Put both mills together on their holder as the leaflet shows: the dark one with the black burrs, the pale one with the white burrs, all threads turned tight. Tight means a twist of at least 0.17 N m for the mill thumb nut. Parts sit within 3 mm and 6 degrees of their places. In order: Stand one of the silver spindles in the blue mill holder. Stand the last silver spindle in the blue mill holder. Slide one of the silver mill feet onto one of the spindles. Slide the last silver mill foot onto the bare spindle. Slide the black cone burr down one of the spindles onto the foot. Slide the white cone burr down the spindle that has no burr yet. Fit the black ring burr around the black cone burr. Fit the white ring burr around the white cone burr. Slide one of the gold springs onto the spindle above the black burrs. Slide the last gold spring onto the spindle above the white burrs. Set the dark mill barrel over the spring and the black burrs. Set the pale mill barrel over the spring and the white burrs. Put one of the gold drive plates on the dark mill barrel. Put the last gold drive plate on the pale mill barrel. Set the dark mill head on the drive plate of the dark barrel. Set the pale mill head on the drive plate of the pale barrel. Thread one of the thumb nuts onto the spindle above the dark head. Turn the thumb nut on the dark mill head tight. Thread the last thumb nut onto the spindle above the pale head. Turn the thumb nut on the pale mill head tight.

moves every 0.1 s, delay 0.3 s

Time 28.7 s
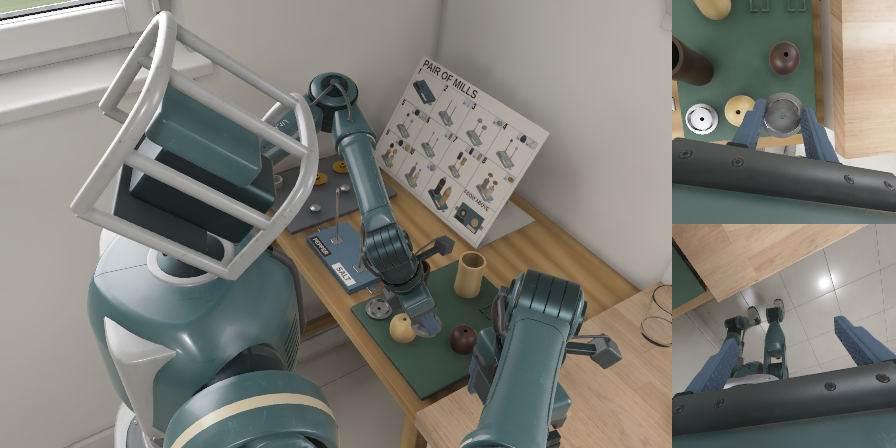C541 R554667349501600500531500405110e518605283 L545712437541591511527500404041e498640498

L476483548500493501500e444500527
L475487550501493500500e440505524
L474490550501492500500
L474491550500492500500
L475492551500492501500
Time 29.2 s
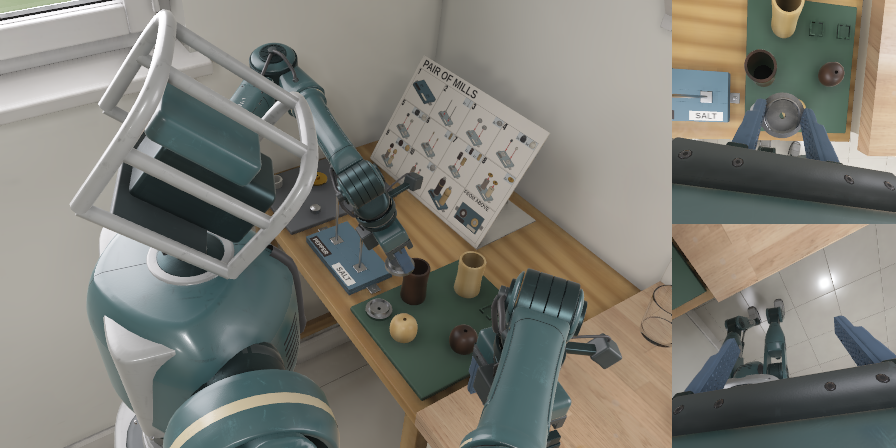C541 R554667349501600500531500405110e518605283 L532701461539591516538500408041e469637513

L475491551501492501500
L475491550501492500500
L475491549500492500500
L475493547500493500500
L477496544501494500500
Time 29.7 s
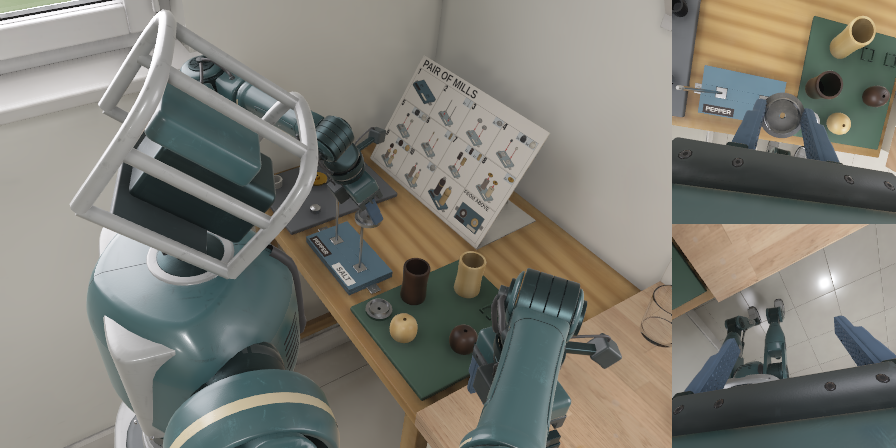C541 R554667349501600500531500405110e518605283 L519696488536591522551500414041e437649518

L480502539501494500500
L484507533500495500500e478516490
L490511521500496500500
L496512509
L499509502
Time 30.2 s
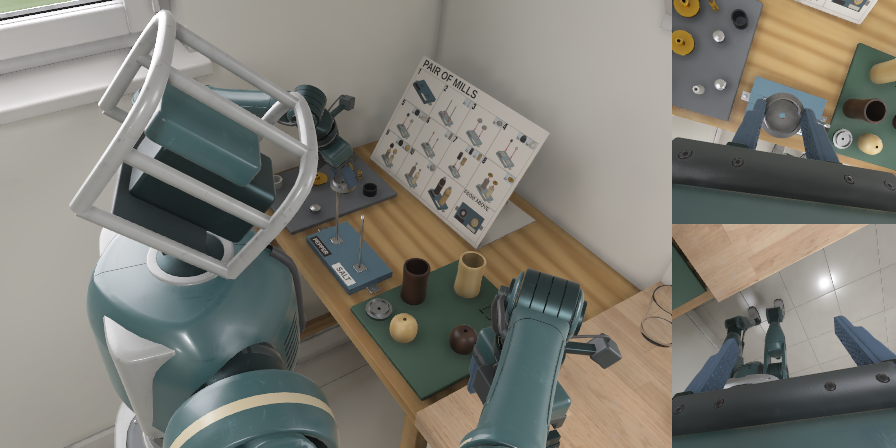C541 R553667349501600500531500405110e518605283 L508696510533591526560501420041e418659512

hold
hold
hold
L500502499
L500505499
L500508500
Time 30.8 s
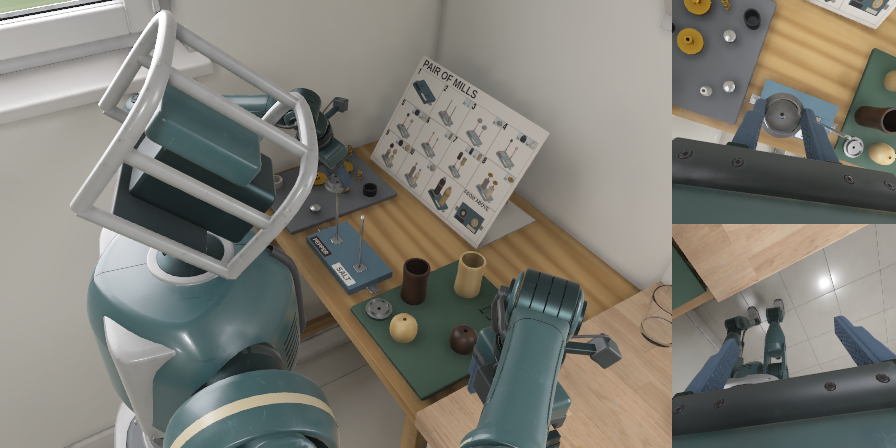C541 R553667349501600500531500405110e518605283 L507699513533591527562501421041e416661511

L500511500
L500519500
L500527500
L500536500
L500542500
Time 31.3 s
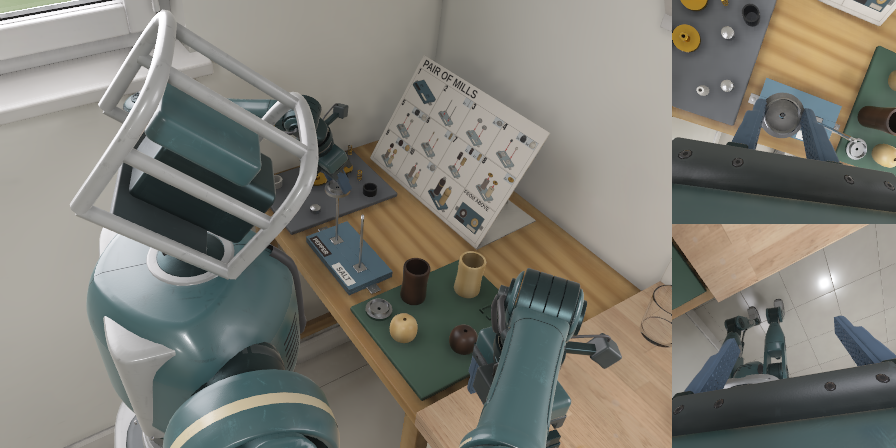C541 R553667349501600500531500405110e518605283 L507705513533591526562501421041e415661511

L500545500
L500544500
L500540500
L500534499
L500523499
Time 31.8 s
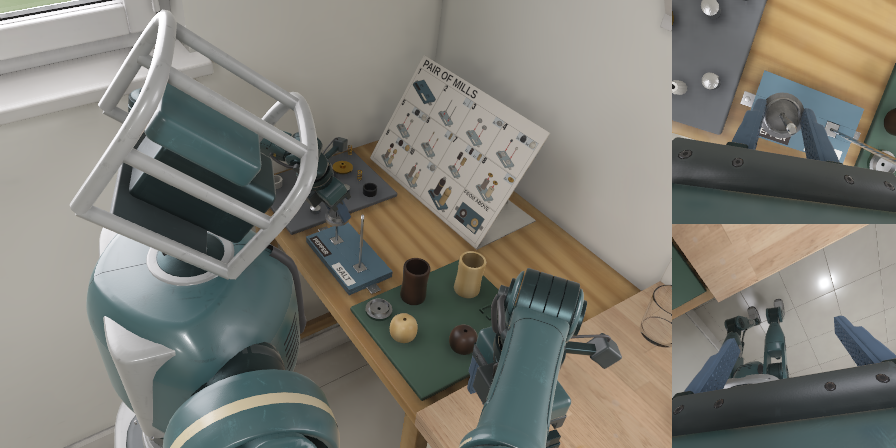C541 R553667349501600500531500405110e518605283 L507727513533591526562500421041e417659512

L500514500
L499507500
hold
L499501500
hold
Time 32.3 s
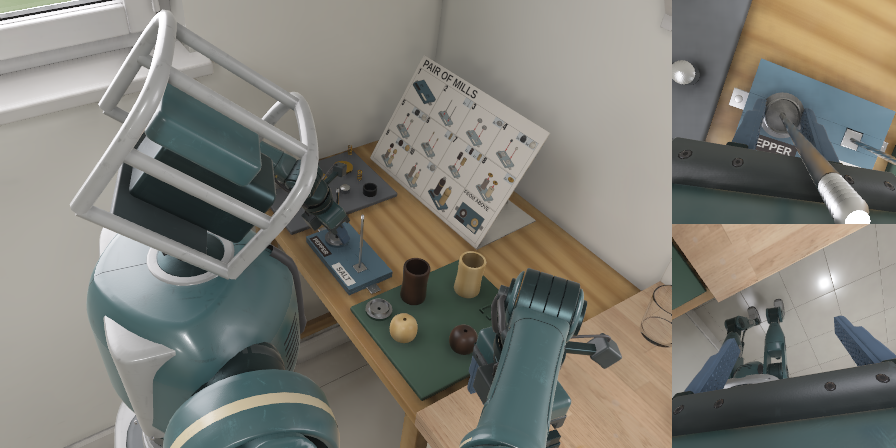C541 R553667349501600500531500405110e518605283 L507738512533591526561500421041e422658514

L499501500500500501513
hold
hold
hold
L500499499
L496495496
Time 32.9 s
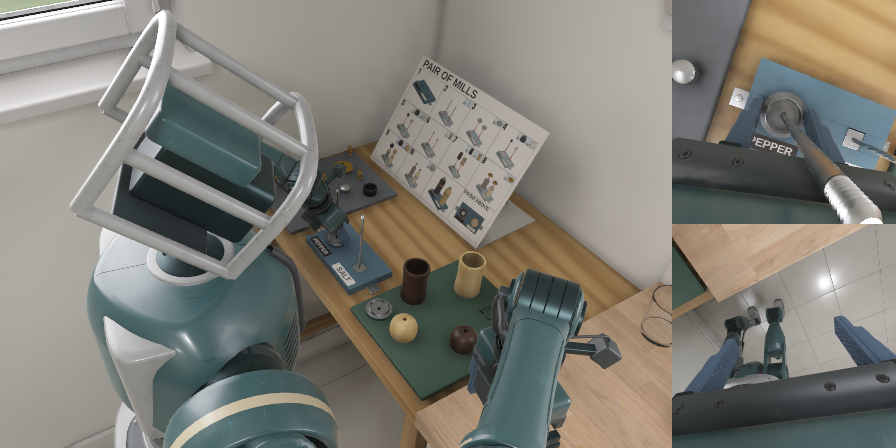C541 R553667349501600500531500405110e518605283 L506738512533591526561501421054e422658514

L491491491e489499497
L488485479e486498495
L489481467500501500500
L501482458500502499500
L513487452500502500500
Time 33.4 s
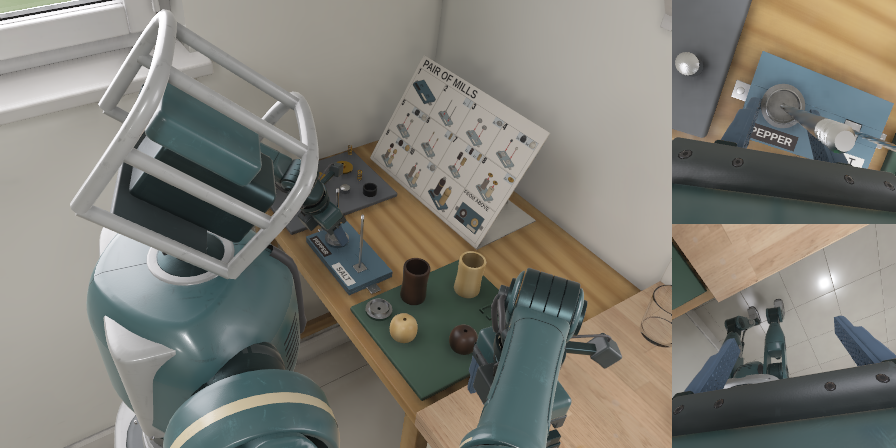C541 R553667349501600500531500405110e518604283 L503734508532591526561501421054e418657513

L524493451500503500500
L530497453500503500500
L534500455500503500500
L535502456499503500500e581496499
L534505458499503500500e575498491
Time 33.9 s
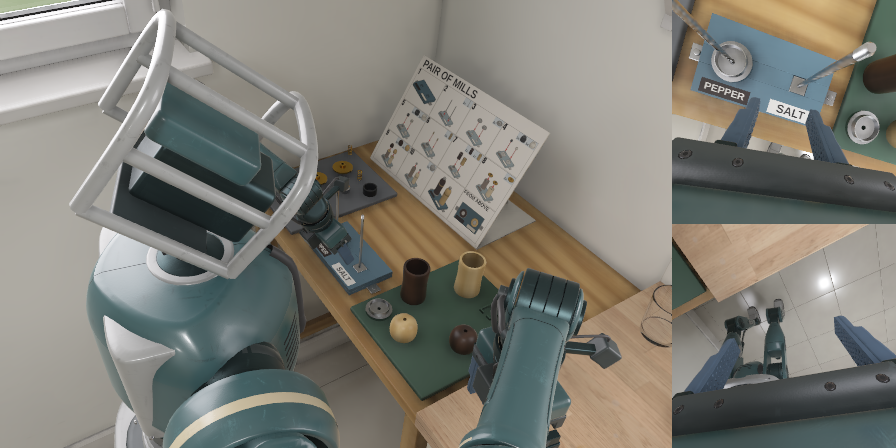C541 R554667349501600500531500405110e518604283 L511728483535590525558500418054e439656518

L530506462500503500500e565501486
L521508472
L512508484
L505506494
L502502498
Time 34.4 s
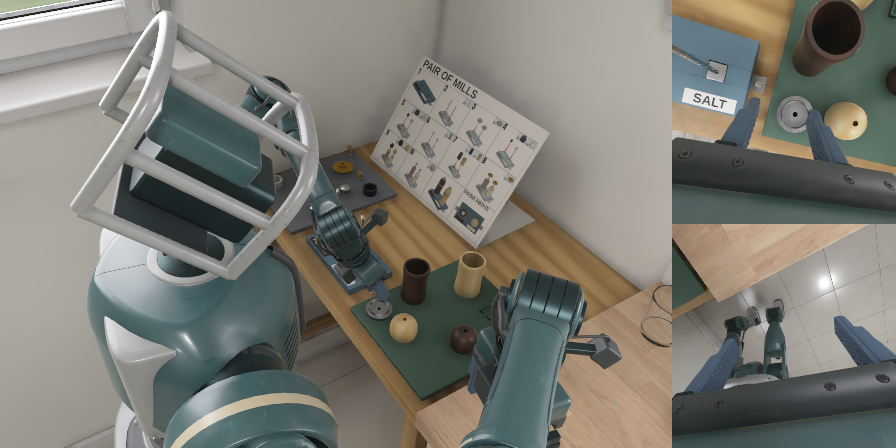C541 R554667349501600500531500405110e518605283 L526731463535591523554500416054e475656513

hold
L500500500
L500501500
L500507501500501500500
L500513501
L500516501
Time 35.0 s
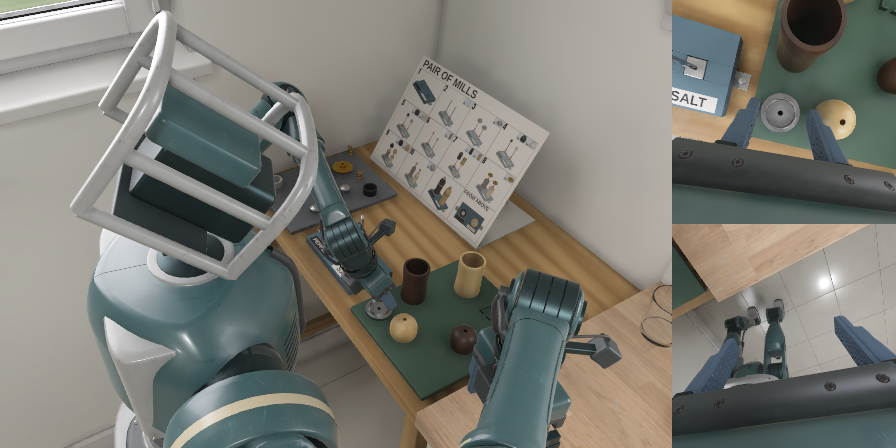C541 R554667349501600500531500405110e518605283 L528732461536591523554500416054e478657512

L500515499
L500509499
L500503500
hold
L500500500
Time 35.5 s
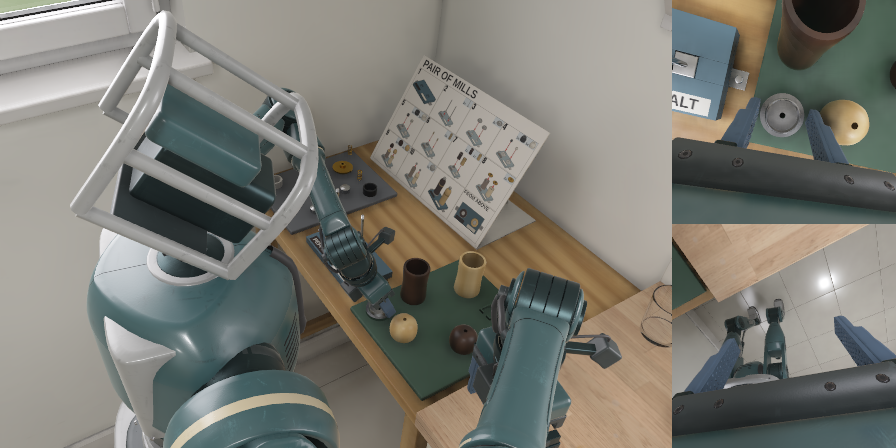C541 R554667349501600500531500405110e518605283 L528739461536591523553500415054e479661512

L500500500500500500460
L500500500500500500460
L500500500500500500460
L500500500500500500490
L500499500500500500490
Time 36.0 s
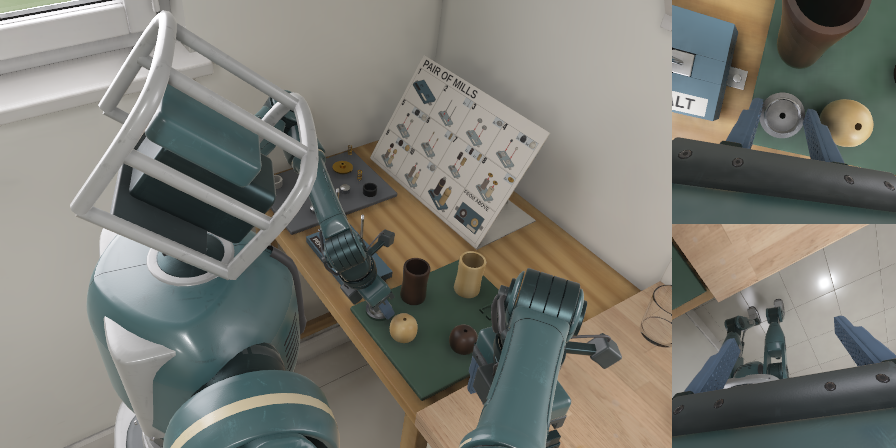C541 R553667349501600500531500405110e518605283 L528739461536591523553500415042e479661512

L500493500500500500490
L500485500
L500473501e494484504
L499463503e491478505
Re501498500 L498454506e485475506
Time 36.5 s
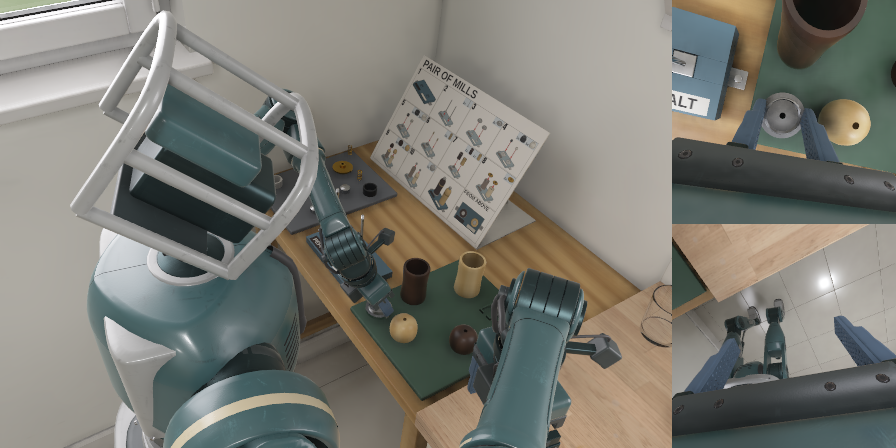C541 R554667349501600500531500405110e518605283 L528736461536591523553500415041e478659512

L497451509500499500500e480475506
L495452514500498500500
L494454519500498500500
L492460528500497500500
L490466535500496500500
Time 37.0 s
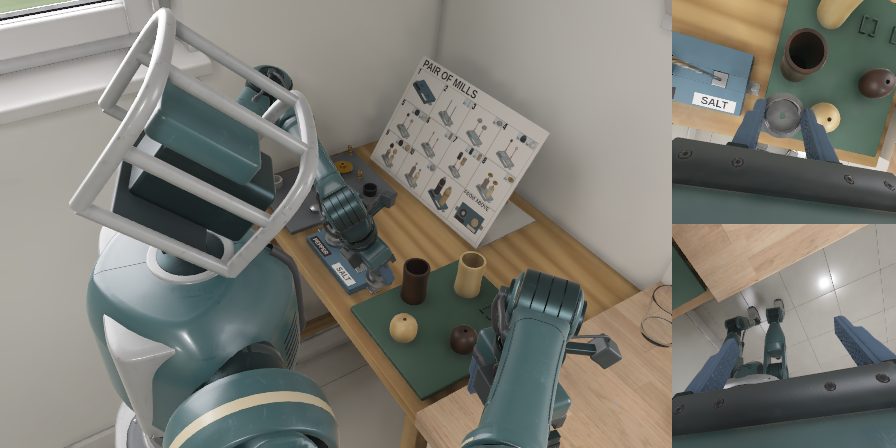C541 R554667349501600500531500405110e518604283 L527713466536590523554500416041e468647515

L488474539500496500500
L488481539500496501500
L490491534501497501500
L492500527501498500500
L495508516
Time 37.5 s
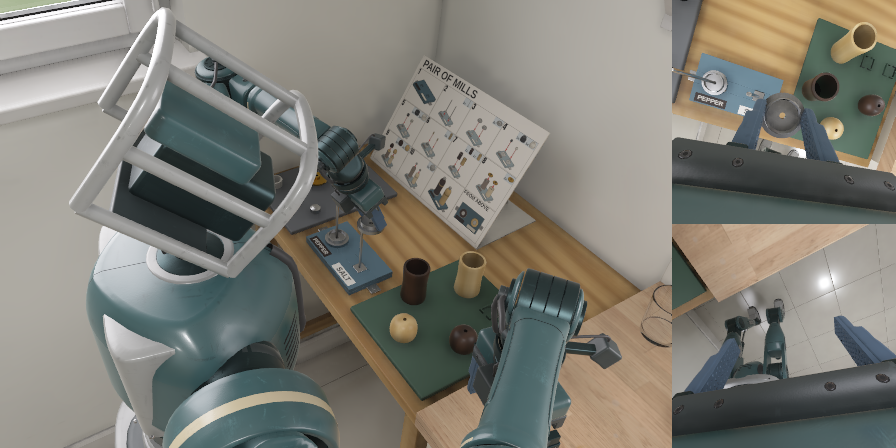C541 R553667349501600500531500405110e518604283 L521696484534591525560500420041e445647518

L498511506500499500500
L500507501
hold
hold
L500503500
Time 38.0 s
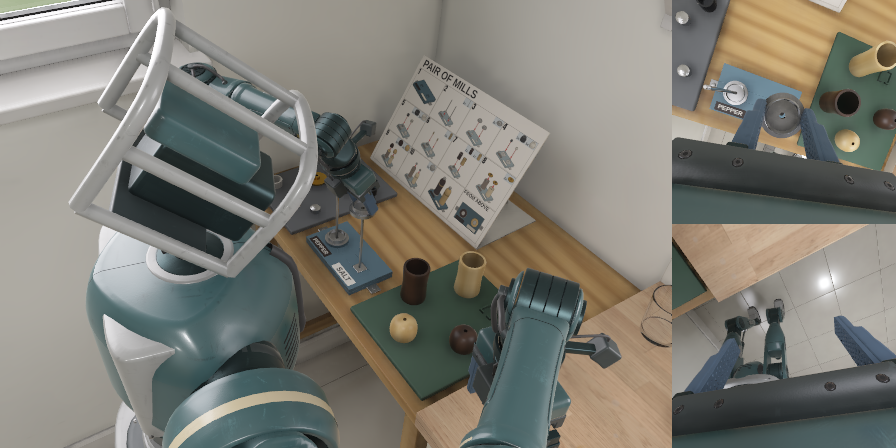C541 R554667349501600500531500405110e518604283 L519699491533591526561501421041e438650518

L500505500
L500508500
L500511500
L500519500
L500527500
L500536499
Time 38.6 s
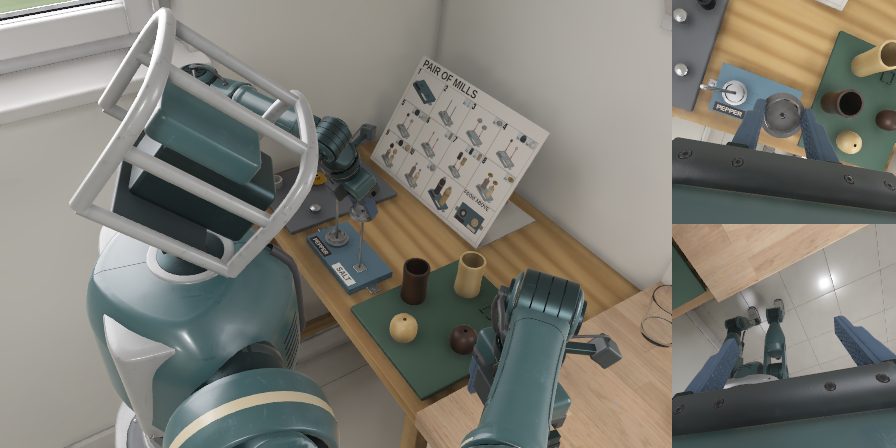C541 R554667349501600500531500405110e518604283 L519702491533591526562501421041e438651518

L500542500
L500545500
L500545500e513505502
L500540499
L500532500
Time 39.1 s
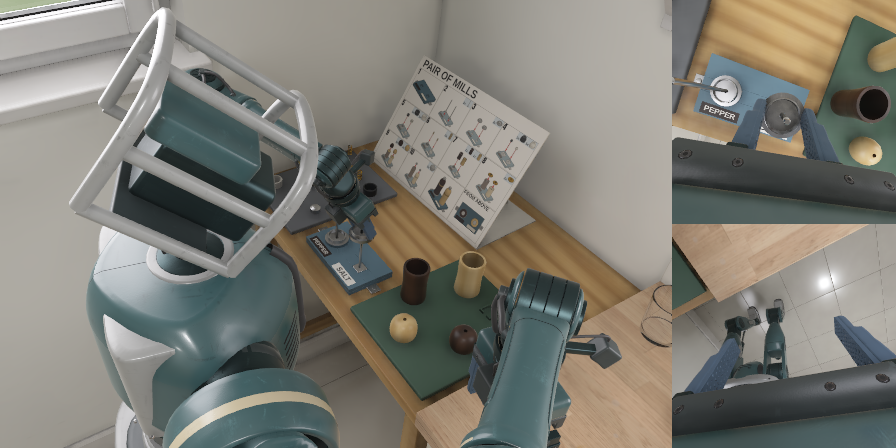C541 R553667349501600500531500405110e518604283 L519719491533591526561501421041e441654518

L499523500
L500514500
L500507500
hold
hold
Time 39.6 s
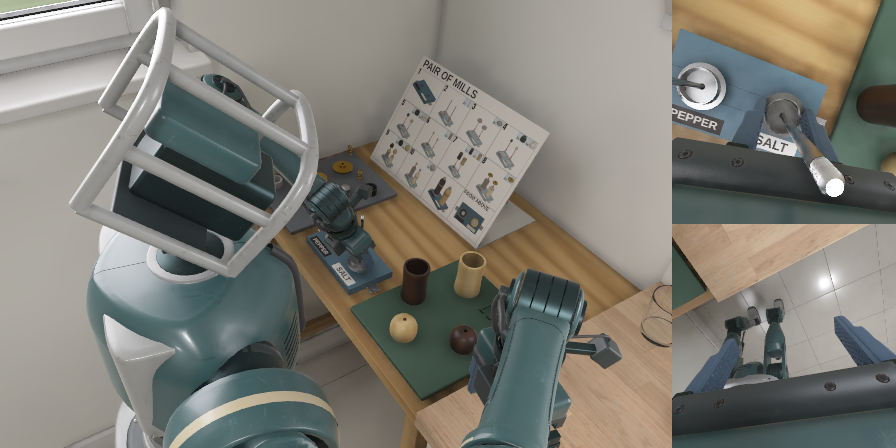C541 R554667349501600500531500405110e518604283 L519737491533591526561500421041e447657518

L499501500500500500513
hold
hold
hold
L500495500
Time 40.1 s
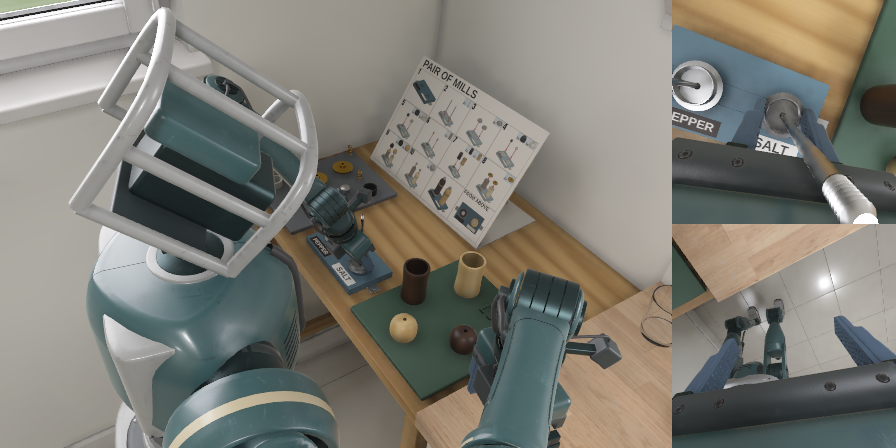C541 R553667349501600500531500405110e518604283 L519738491533591526561500421051e447657518

L500488500
L501475500
L500462501
L500451502
L499446503
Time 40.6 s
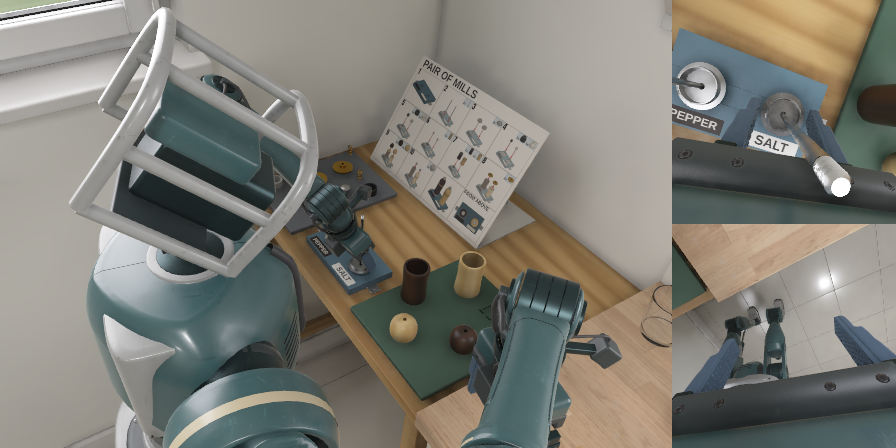C541 R554667349501600500531500405110e518604283 L519733491533591526561500421054e445656518

L498445506500499500500
L497446509500498500500
L496454514500498501500
L494469519500497501500
L492487526500496500500
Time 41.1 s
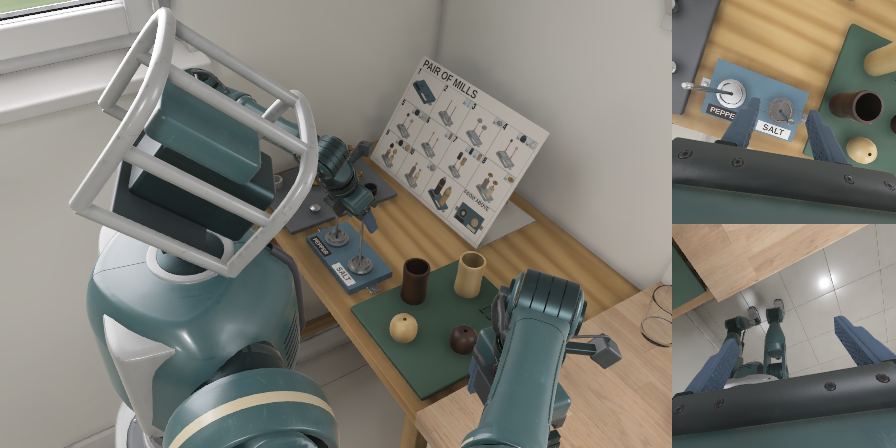C541 R553667349501600500531500405110e518604283 L518705494533590527562500422054e436652518

L490502533500496500500
L487512541500495500500e475511493
L484516547500493500500e474513491
L483517551500492500500e476512491
Re500500500 L483517552501493500500e481509492
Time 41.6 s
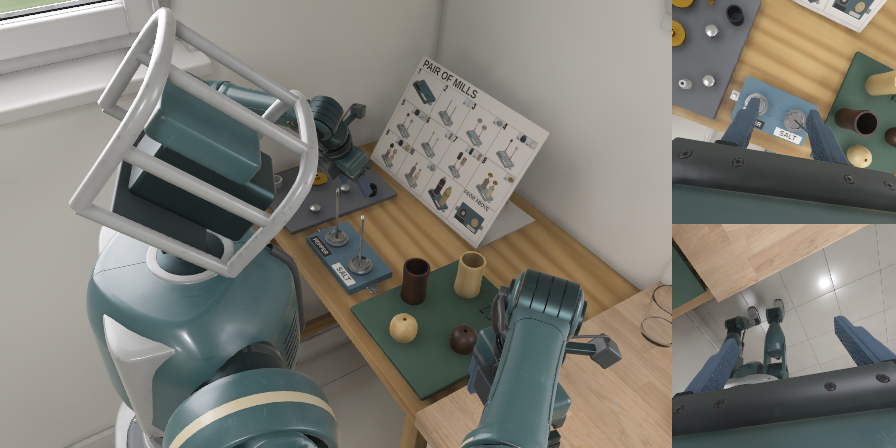C541 R553667349501600500531500405110e518604283 L514699509531591529568501426054e425654515

L483518552501493500500e486506493
L483517551500493500500e489503495
L483517551500493500500e492503496
L483517552501493500500
L483517552501492500500
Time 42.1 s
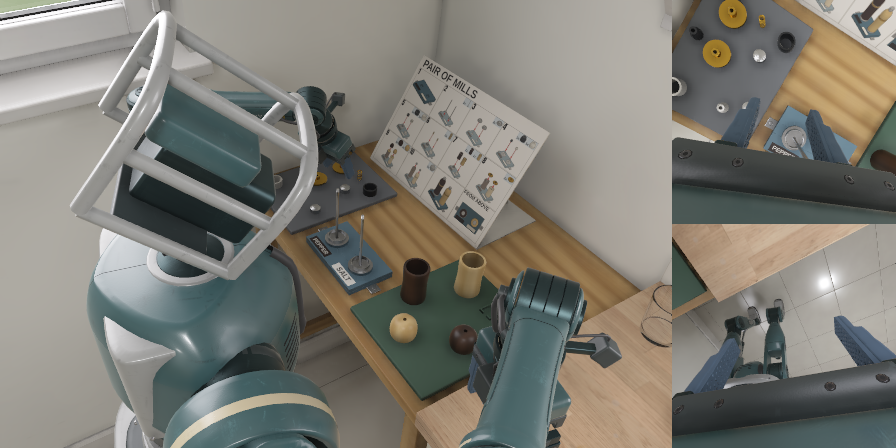C541 R553667349501600500531500405110e518605283 L506707534527591532576501435054e417658512

L483518551500492500500
L483520550500493500500
L484522549501493500500
L486525546501494500500
L488530540500495500500
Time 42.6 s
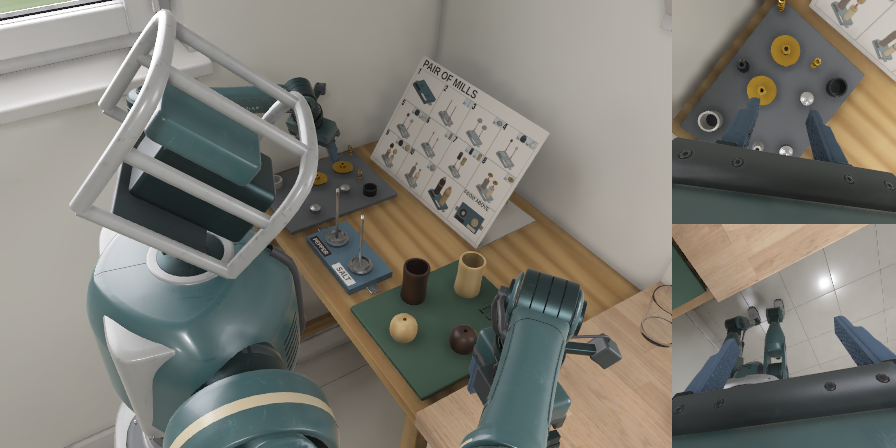C541 R553667349501600500531500405110e518605283 L495718564521591536585501447054e417658512

L491529529500496500500
L495523515
L499514505501499500500
L500506501
hold
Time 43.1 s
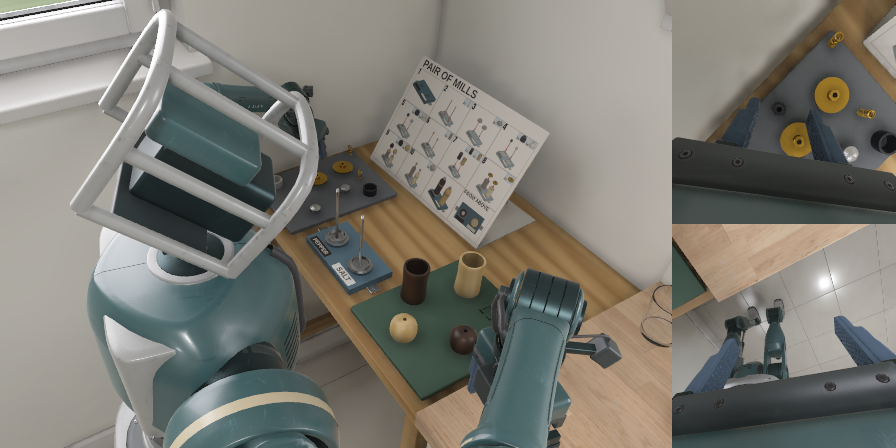C541 R554667350501600500531500405110e518605283 L489732583518591537589501454054e427656516

hold
L501507500500500499480
L501514500
L500517500
L499516500
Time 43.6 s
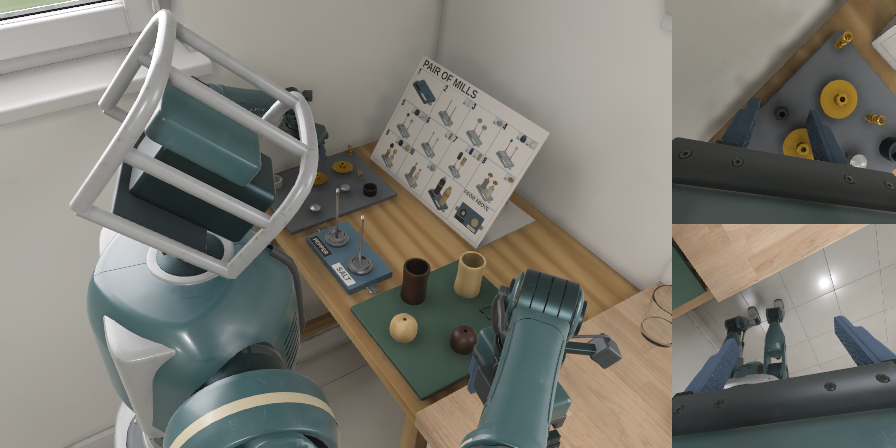C541 R553667349501600500531500405110e518605283 L489735583518591538589501454050e428656516

L500509500
L500503500
hold
hold
L500500500500500500466
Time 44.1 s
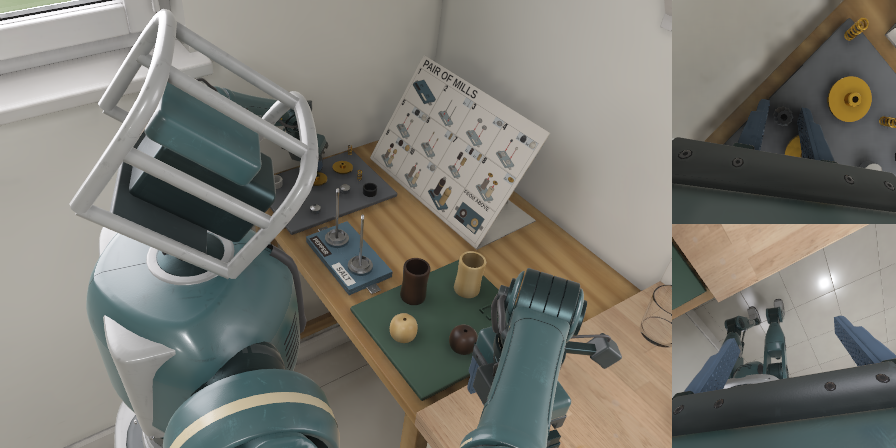C541 R553667349501600500531500405110e518605283 L489741583519591538589501454034e431656517

hold
hold
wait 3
L500497500
L500490500
L502481494500501500500
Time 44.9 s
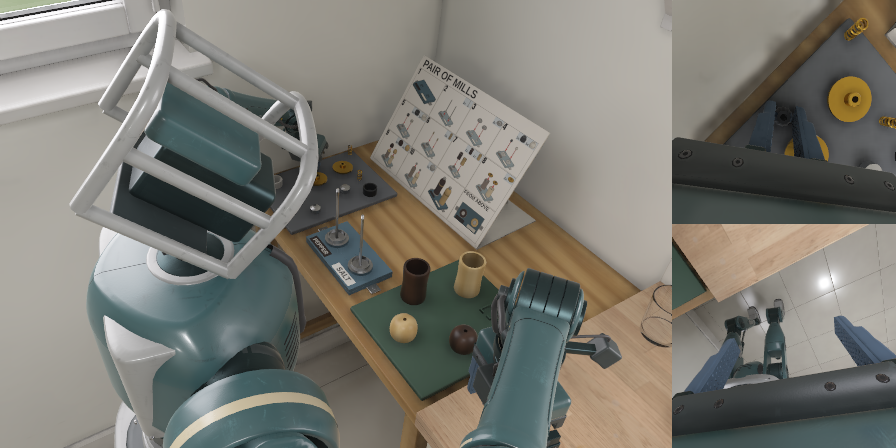C541 R553667349501600500531500405110e518605283 L489741583519591538589501454021e431656517

L504472484500503500500
L506467473500505500500
L509468464499506500500
L511472458499507500500
L512475455500508500500e481506491
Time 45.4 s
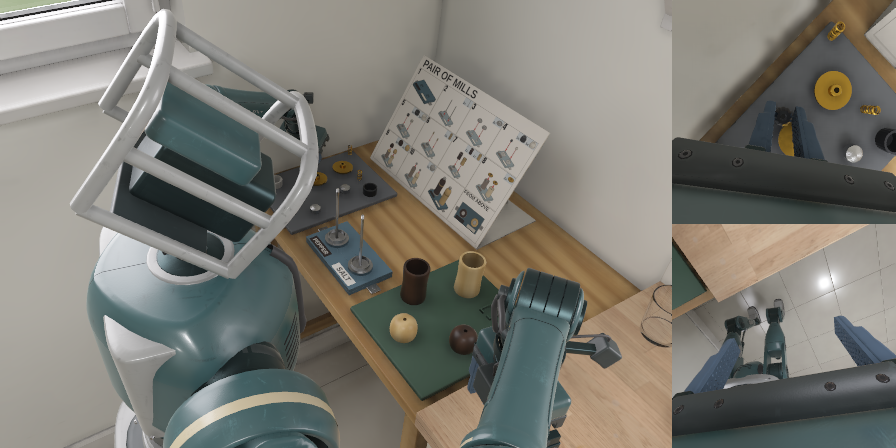C541 R554667349501600500531500405110e518605283 L491732578520591538588501452021e425656515

L512477454500509500500e483506492
L512478453499509500500e488504494
L512478453499508500500e493501496
L512478453500508500500e495502497
L513478453500509500500e499502499
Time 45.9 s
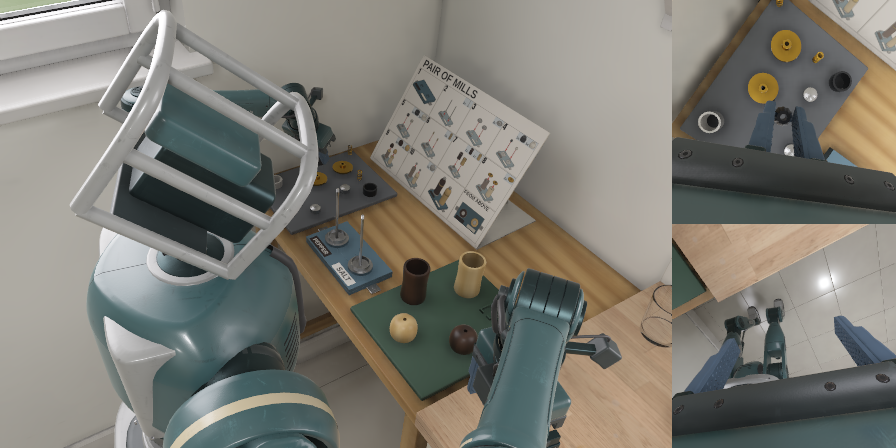C541 R553667349501600500531500405110e518605283 L497716553526590534579501439021e412659510

L512478453499509500500
L512479454499508500500
L511481457499508500500
L510485461499507500500
L509489466499506500500
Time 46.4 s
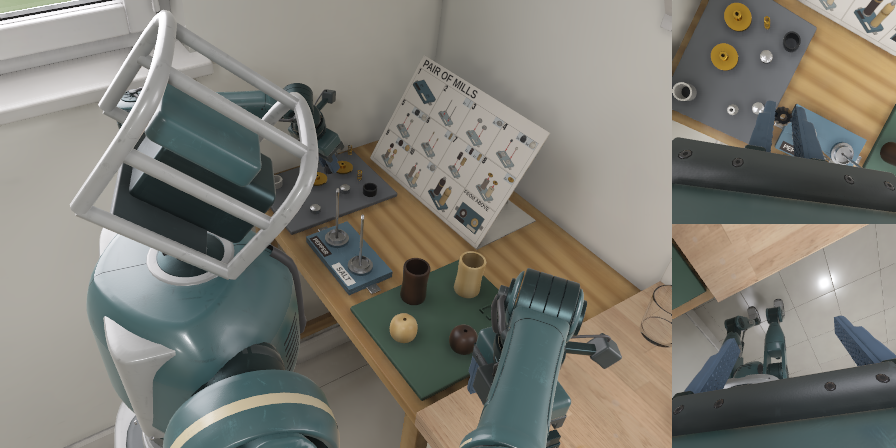C541 R553667349501600500531500405110e518605283 L503704528531590530569501428021e411659509

L506496476500505501500
L503503487
L501505495
hold
L500501500
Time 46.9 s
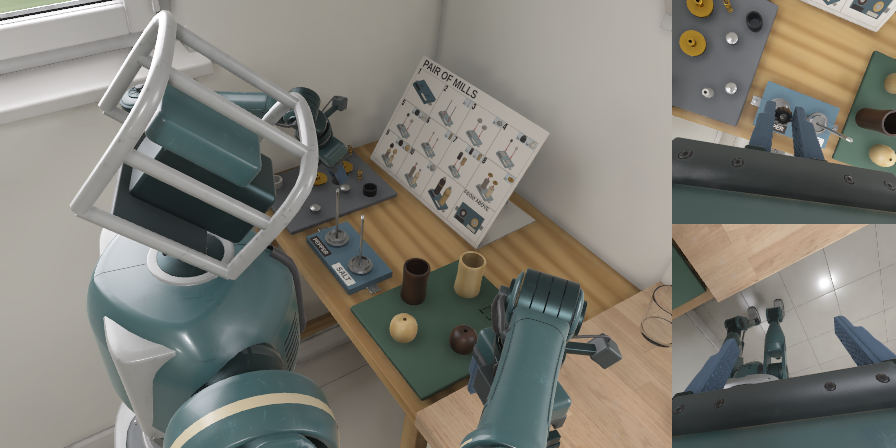C541 R554667349501600500531500405110e518605283 L507699513533590527562501421021e415657511

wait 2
L500503501
L500506501
L500509500
L500514500
L500525500
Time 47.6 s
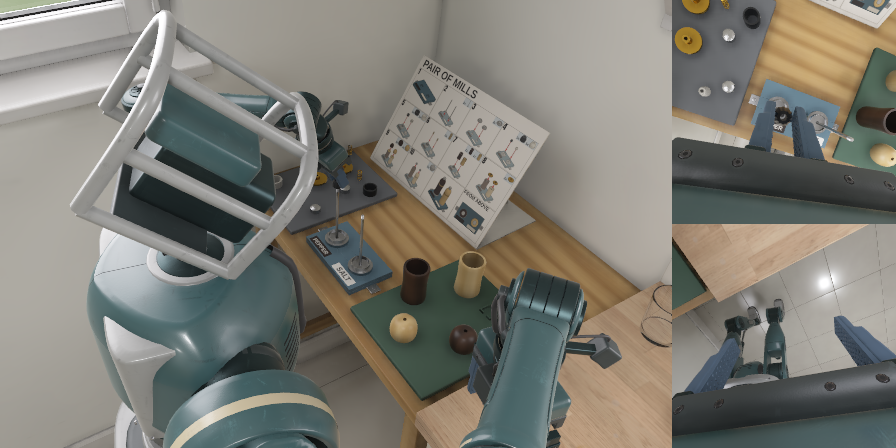C541 R553667349501600500531500405110e518605283 L507701513533591527562501421021e415657511

L500536500
L500545500
L500549500e507501502
L500548500e510502503
L500543500500500499500
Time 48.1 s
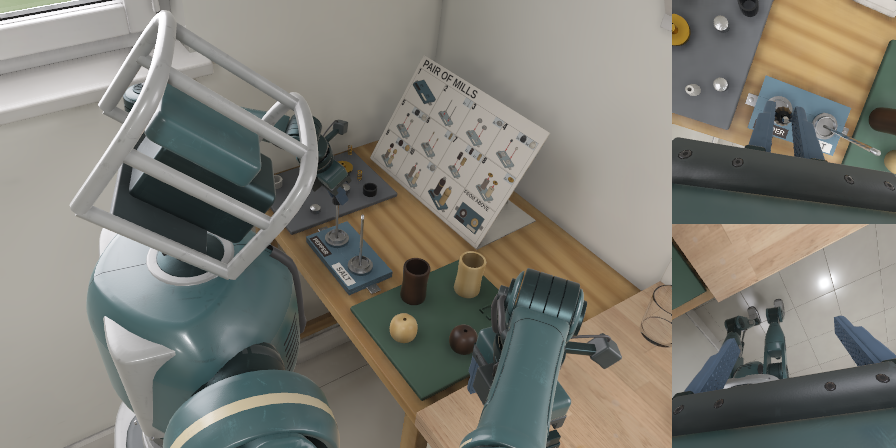C541 R553667349501600500531500405110e518605283 L507717513533591527562501421021e416657512

L500531500
L499519499
L500508499
hold
hold
